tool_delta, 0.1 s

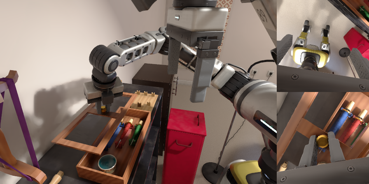R -123 319 477, -17 94 30, 88 1 47, 21. L 84 123 283, 0 100 0, -14 0 99, 110. Base. Camera 469, 0 47 88, 100 0 0

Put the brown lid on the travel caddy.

R465531507499500500479 L500500500
